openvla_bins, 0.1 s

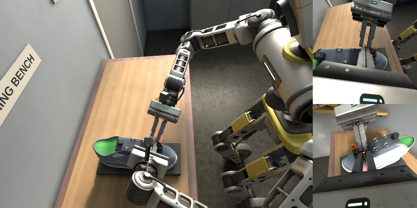R -5 117 695, -33 92 -20, -94 -34 2, 12. L -11 140 671, 13 -30 95, 94 34 -2, 2. Base. Camera 740, -13 -61 -78

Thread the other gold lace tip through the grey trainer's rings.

128 126 126 128 128 128 47 127 130 126 128 128 128 1 128 128 128
